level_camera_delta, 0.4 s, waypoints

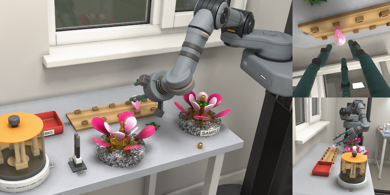R 21 643 1239, -39 56 73, -63 42 -65, 56. Base. Camera 746, 3 47 88, 100 -7 0

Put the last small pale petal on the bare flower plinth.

R494492513455501477503 B500500500
